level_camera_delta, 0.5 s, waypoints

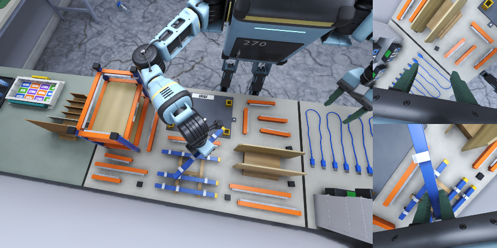R 28 665 133, 15 98 -9, 68 -17 -71, 17. L 454 510 220, -4 97 -24, -34 21 92, 64. Base. Camera 834, -4 94 34, 100 5 0

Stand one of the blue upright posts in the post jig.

R536416545474414497483 L445461482520533526500 B500500500
